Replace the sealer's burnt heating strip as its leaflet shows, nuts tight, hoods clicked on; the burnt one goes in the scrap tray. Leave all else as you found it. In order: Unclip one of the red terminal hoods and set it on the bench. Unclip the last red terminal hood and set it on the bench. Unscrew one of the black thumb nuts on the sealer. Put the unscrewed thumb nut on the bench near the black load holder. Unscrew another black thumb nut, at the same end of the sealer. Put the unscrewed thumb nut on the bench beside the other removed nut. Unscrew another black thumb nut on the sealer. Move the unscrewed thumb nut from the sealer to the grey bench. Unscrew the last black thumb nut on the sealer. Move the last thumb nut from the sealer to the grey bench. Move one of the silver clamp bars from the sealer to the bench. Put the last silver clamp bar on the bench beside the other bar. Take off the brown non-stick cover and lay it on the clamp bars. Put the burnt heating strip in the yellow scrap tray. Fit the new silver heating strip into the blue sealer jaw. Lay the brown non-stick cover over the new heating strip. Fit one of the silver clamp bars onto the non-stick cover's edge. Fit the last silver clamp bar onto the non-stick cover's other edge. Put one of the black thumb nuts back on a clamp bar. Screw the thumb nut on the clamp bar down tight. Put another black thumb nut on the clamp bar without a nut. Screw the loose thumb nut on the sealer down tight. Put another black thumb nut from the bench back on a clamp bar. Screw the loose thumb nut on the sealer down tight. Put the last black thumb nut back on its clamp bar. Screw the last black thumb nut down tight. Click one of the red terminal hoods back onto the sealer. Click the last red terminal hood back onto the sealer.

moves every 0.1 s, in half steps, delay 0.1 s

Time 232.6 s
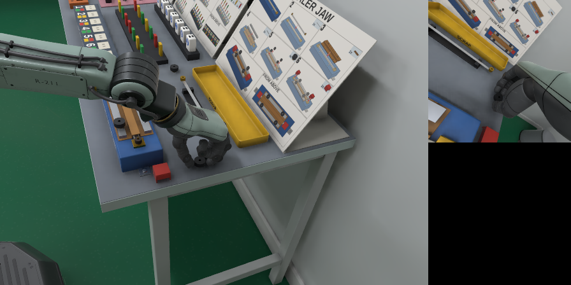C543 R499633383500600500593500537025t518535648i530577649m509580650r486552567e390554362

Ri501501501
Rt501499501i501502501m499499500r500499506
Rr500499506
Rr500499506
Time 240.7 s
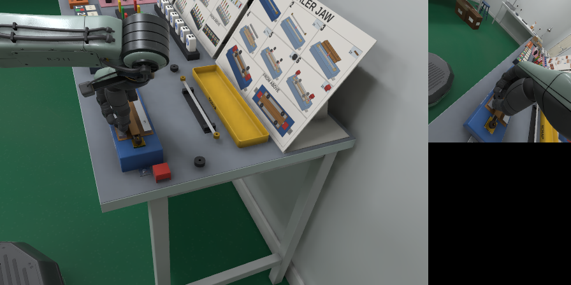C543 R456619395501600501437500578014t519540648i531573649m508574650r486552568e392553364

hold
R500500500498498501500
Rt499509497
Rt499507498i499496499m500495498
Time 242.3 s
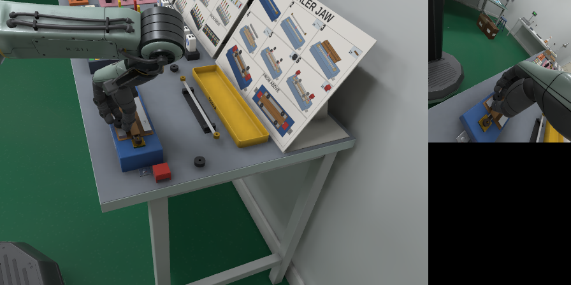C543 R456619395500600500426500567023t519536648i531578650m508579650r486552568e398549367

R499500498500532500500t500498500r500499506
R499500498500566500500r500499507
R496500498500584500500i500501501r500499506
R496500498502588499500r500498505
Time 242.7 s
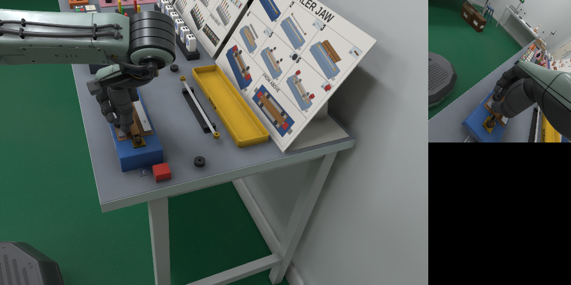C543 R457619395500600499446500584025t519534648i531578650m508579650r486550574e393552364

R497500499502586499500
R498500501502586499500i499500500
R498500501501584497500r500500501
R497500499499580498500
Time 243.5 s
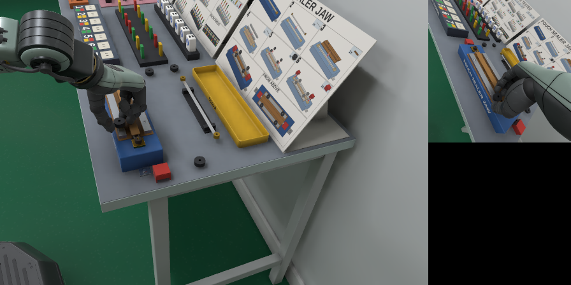C543 R456619395499600500563501578026t519534648i530579650m508579650r486548580e355563361

R499500503499554498500
R501500502501552497500
R500500500501550497500
R498500501499548498500
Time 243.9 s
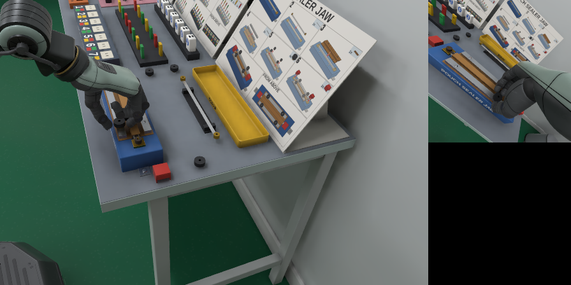C543 R455619395499600500590500544026t519534648i530579650m508579650r486548580e347564360

R499500503499546498500
R501500502499546498500
R501500502500548500500
R501500502500550500500
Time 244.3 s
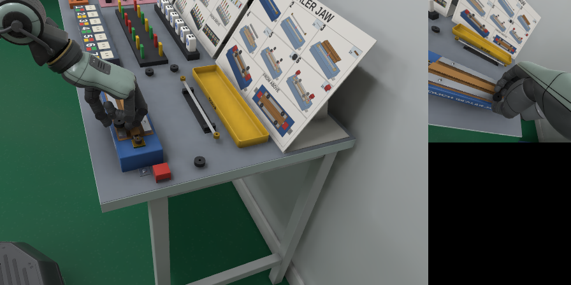C543 R455619395500600500600500509026t519534648i530579650m508579650r486548580e344564359

R501500502498552501500
R499500503498556501500
R499500503500560500500
R501500502500564500500
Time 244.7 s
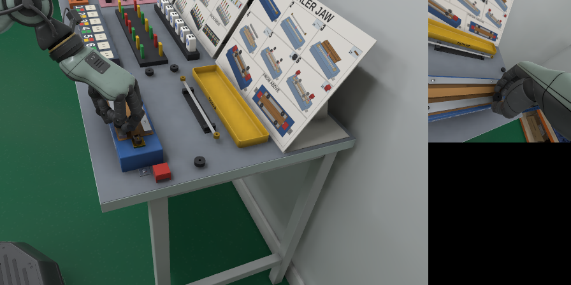C543 R455619395500600500595500468026t519534648i530579650m508579650r486548580e349564361

R501500502499570503500
R501500502499576503500
R503500501499580503500
R501500502499582503500i500497500m500498500
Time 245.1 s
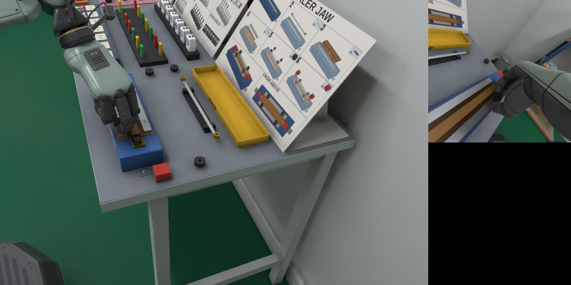C543 R456619396501600500565500424026t519534648i530579650m508579650r486548580e360562369

R501500502499582503500t500503501i500494500m500495500
R503500501499578503500
R502500499499552503500t500504500
R500500500t500502499i500497499m500498499
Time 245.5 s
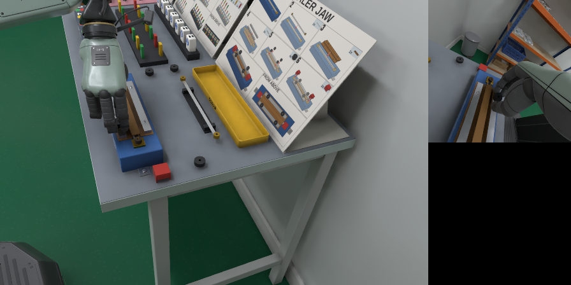C543 R456619396501600500508500400020t519535649i530574651m508576650r486548580e376557379

Rt500503499i500500499
Rt500503500m501498499
R498498501501496502500t501504499i500496499m500497499
R498500501501468502500t501512497i499491498m500494498r500500497
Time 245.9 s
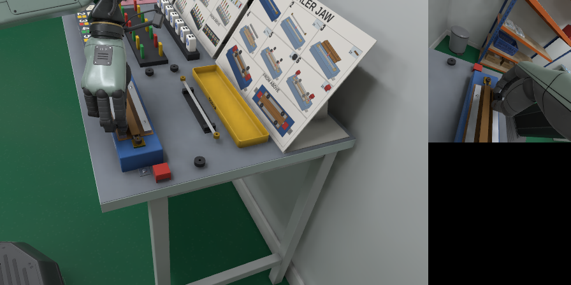C543 R456619396500600500500500400018t519537648i531574650m508575650r486548580e379556381

R498500501500436500500t501514496i499490498m499492497r500500496
R497500499502420499500t501512496m500493497
R497500499502416499500i499493498r500500497
R497500499499418498500t500509497i499494498m500495498r500500497
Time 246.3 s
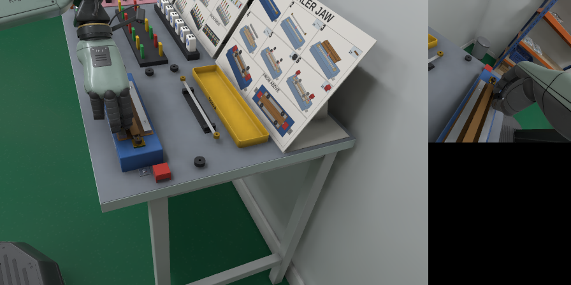C543 R456619396499600500540501408014t520539648i531572650m508573650r486549576e368560374

R497500499499422498500t499508498i498495498m500496498r500500497
R497500499502426499500t499507498r500501497
R497500499502430499500r500501497
R497500499502436499500t500508498i499494498r500501497
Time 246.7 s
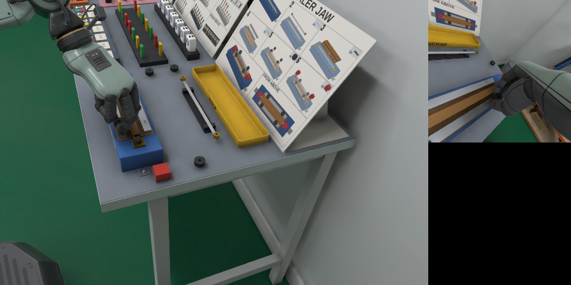C543 R456619396499600500585500447015t520539648i531572650m508574650r486549573e354563364

R499500498502440499500t500510497i499493498m500495498r500501497
R499500498502444499500t500511497i499492498m500494498r500501497
R499498498502448499500r500501498
R499500498502450499500i499493498r500501499
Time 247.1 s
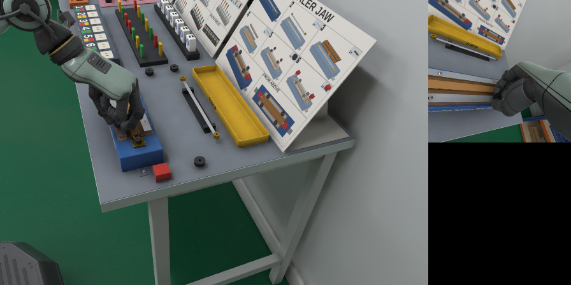C543 R456619396499600499600501492015t520539648i531572650m508573649r486550569e346564360

R499500498502452499500
R499500498502454499500t500508498i499495498m500496498
R499500498500454500500t499507498
R499500498500452500500t499506499i499496499m500497499
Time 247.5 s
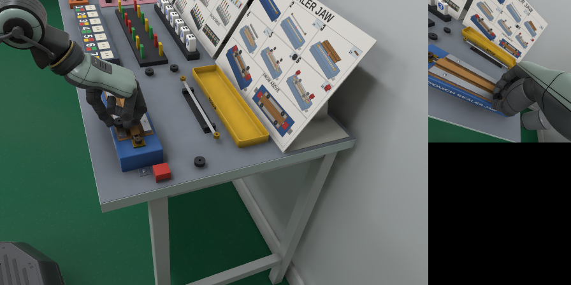C543 R456619395500600500596500529014t520539648i531572650m508573650r486551568e345564359

R501500497501450502500t499507498i499495498
R501500497501448502500t500508497i499494498m500496498
R501500497501444502500t500507498i499494498
R501500497501438502500
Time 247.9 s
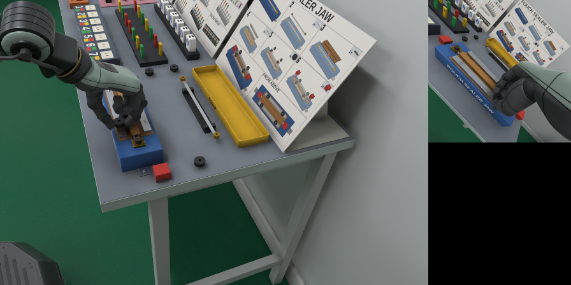C543 R456619395500600500578500563015t520539648i531572650m508574650r486551568e350563360

R501500497500434500500t500511497i498493498m500494498
R501500497500428500500t501516495i498491497m499492497
R502500499501424502500
R503500498499420503500t501514496
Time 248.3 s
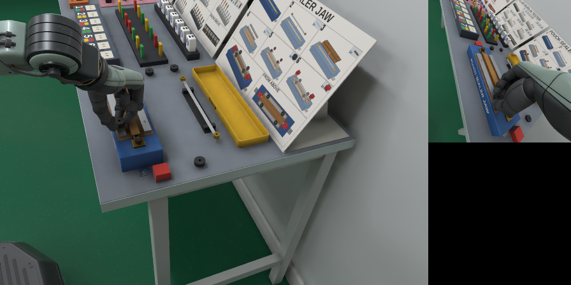C543 R456619395501600500537500593014t520539648i531572650m508574649r486551568e363562361

R503500498499414503500
R504500499499412503500
R504500499499414503500t500513496m500494498
R504498499499416503500
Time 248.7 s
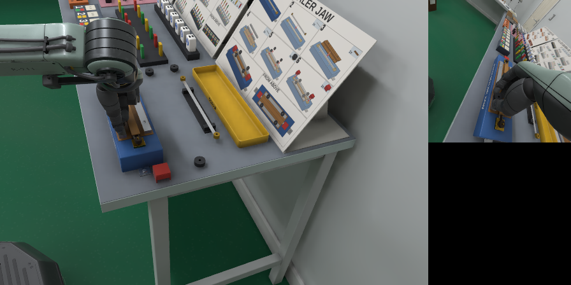C543 R456619395501600500474500596014t520539648i531572650m507573649r486551568e383557362

R503498501498422501500t500510497i499493498m500496498
R503500501498448501500t500504499i499498499m500498499
R503498501499478503500t501500500i500501500m500500499
R502498499500494500500t500499500m500501500
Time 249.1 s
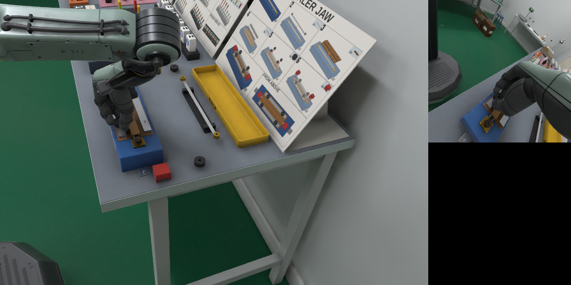C543 R456619395500600500428500569014t520539648i531572650m507573649r486551568e397550366

hold
R500500500t499499500i500500499m500501500
Rt499497500i500502500m500502500
Ri500503500m500503500
Rt500498500
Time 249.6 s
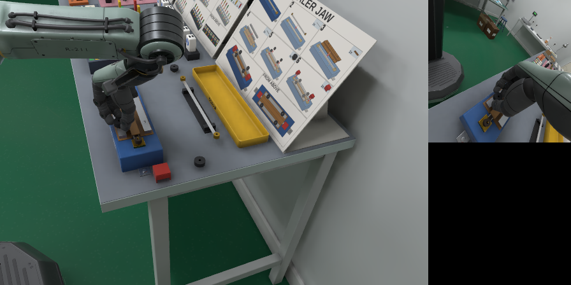C543 R456619395501600500426500567019t520537648i531575650m507576649r486551568e398549367

Rm500501500
R498502501i500502500r500498505
Rt500499500m501500500r500499506
Ri499501500m501501500r500499506
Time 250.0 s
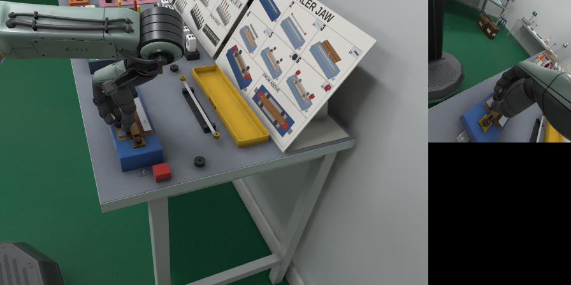C543 R456619395500600500426500567023t520535648i531578650m507578649r486550570e398549367

Rr500499507
Rt500499500
R500500500500516500500r500499504
R499500498500550500500r500500502
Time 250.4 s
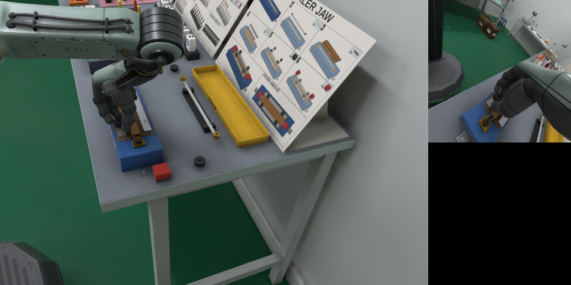C543 R456619395500600500427500568025t520534648i530578650m508579650r487549578e398549367

R499500498500578500500
R496500498500588500500r500500501
R497500499502588499500
R498500501502586499500
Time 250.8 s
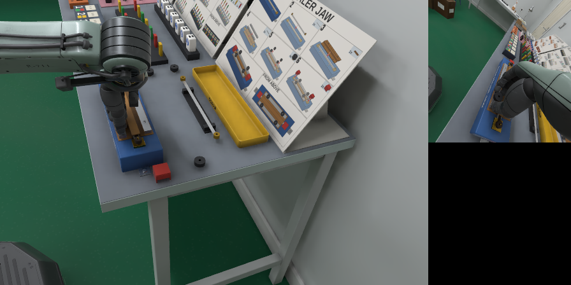C543 R456619395500600499477501597025t520534648i530578650m508579650r487549580e385556362

R498500501502584499500
R497500499501582497500
R497500499501578497500
R498500501501572497500
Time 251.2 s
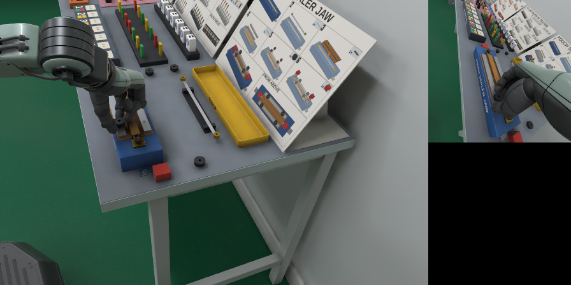C543 R455619395499600500539500592025t520534648i530578650m508579650r487549580e365562361

R498500501499566498500
R499500503499562498500
R501500502501558497500
R500498500501552497500
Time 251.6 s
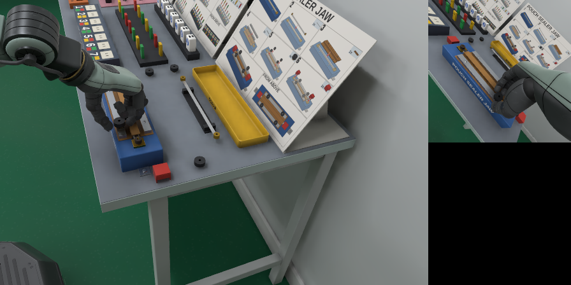C543 R455619395499600500579501561025t520534648i530578650m508579650r487549580e351563360

R498498501499550498500
R501500502499548498500
R501502502499546498500
R501500502500546500500
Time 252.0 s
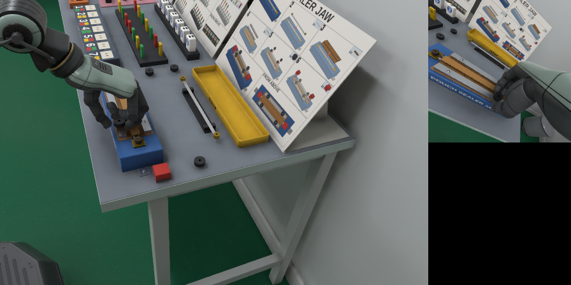C543 R455619395500600500596500527025t520534648i530578650m508579650r487549580e345564359

R499500503500548500500
R501500502499548498500
R501500502500550500500
R501500502500554500500
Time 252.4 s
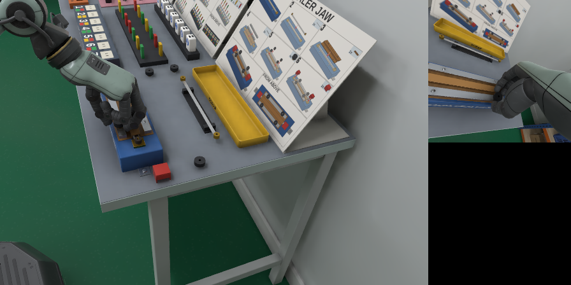C543 R455619395500600500599500490025t520534648i530578650m508579650r487549580e345564359

R501500502498558501500
R499500503498564501500
R501500502500568500500
R501500502501572502500
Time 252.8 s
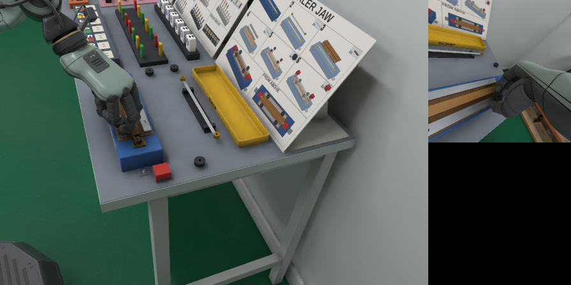C543 R455619396501600500584499445025t520534648i530578650m508579650r487549580e352563363

R501500502499578503500
R501500502499582503500
R503500501499582503500t500501500i500497500m500497500
R503500501499582503500t500503500i500496500m500496500
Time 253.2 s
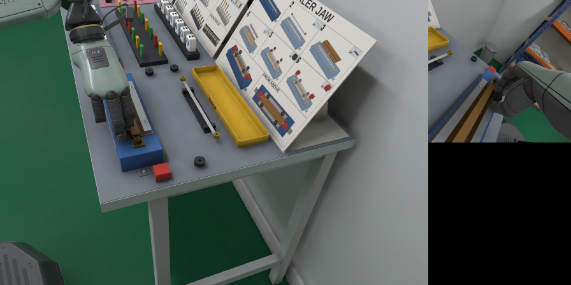C543 R456619396501600501538500407025t520534648i530578650m508579650r487549580e366561373

R501498502499566503500t500503501i500496500m500496500
R500498500501534504500i500497500m500497500
Rt499503500i501500500m500501500
Rt500505498i500497499m500497498r500500499
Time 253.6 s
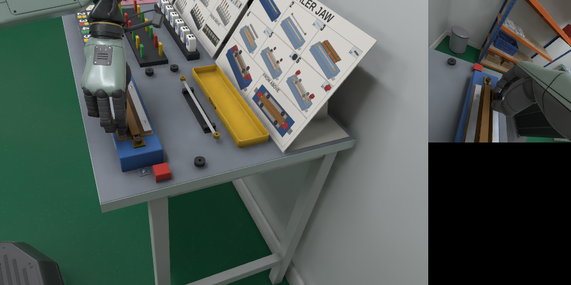C543 R456619396501600500499500400019t520537649i531574650m508575650r487549580e379556380

R498500501t501514495i499493498m499493497r500500496
Rt501515495i498492497m499492497
R500500500500496500500t502519494i498490497m499491497r500500496
R500500500500468500500t502519494i498489497r500500497
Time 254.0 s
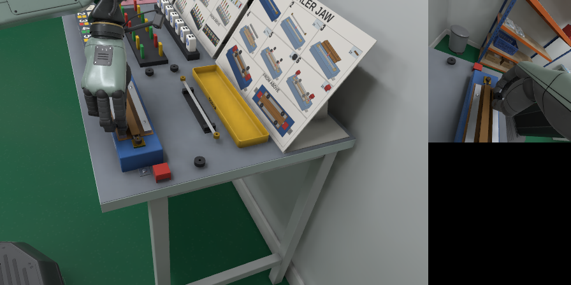C543 R456619396500600500500500400014t520540648i531573649m507573649r487549576e379556381

R497500499500434500500m500491497r500500497
R497500499502420499500t502520493i498489496r500500497
R497500499502418499500i498488496r500501497
R497500499500418500500
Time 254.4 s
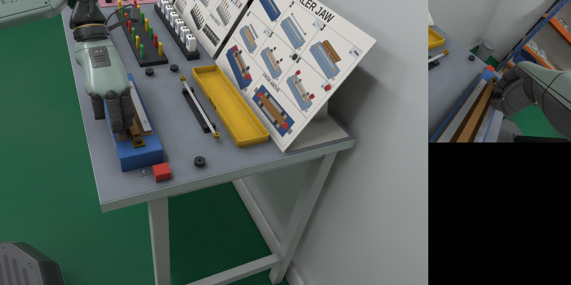C543 R456619396499600500547500412013t521540648i530573650m507572649r487549572e368560374

R497500499499420498500t500519494r500501497
R497500499501426497500t500517494i498489496m500492497r500501497
R497500499502430499500t500516495i499490497m500493497
R499500498502436499500t500513496i499491497m500494498r500501498
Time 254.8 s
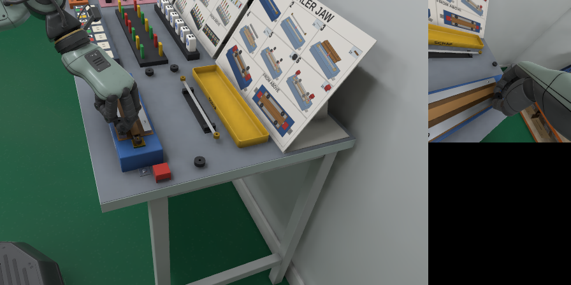C543 R455619396499600499588500453013t520540648i531573650m508573649r486550569e354563364

R499500498502442499500t500512496i499492497r500501499
R499500498502444499500t500511497m500495498r500501499
R499500498502448499500t500510497i498493498
R499500498502452499500
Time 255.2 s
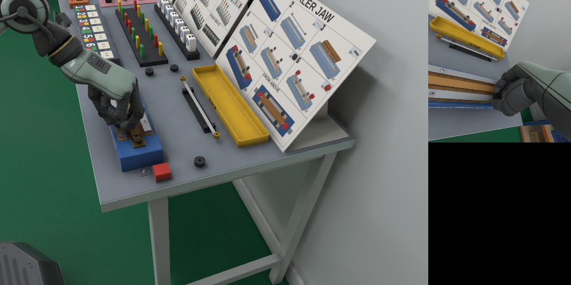C543 R455619395500600499600500497014t520540648i531573649m508573649r486551567e346564360

R499500498502452499500t500511497
R499500498503452501500
R499500498501454502500
R499502498500452500500
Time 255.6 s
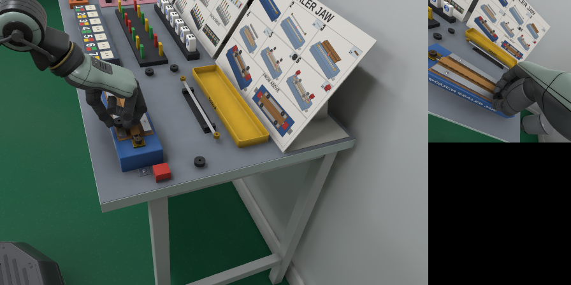C543 R455619395500600500594500533014t520540648i531573650m508573649r486551567e345564359

R499502498500450500500t499510497m500495498
R499500498501448502500
R499502498501444502500
R499502498501438502500
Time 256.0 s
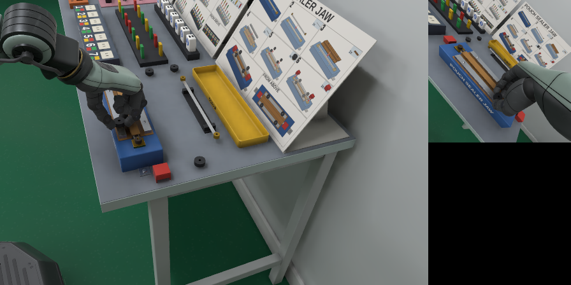C543 R455619395501600500574500567014t519540648i531573650m508573649r486551567e350563360

R501500497501434502500
R501502497499430503500
R502502499499424503500
R502502499499420503500
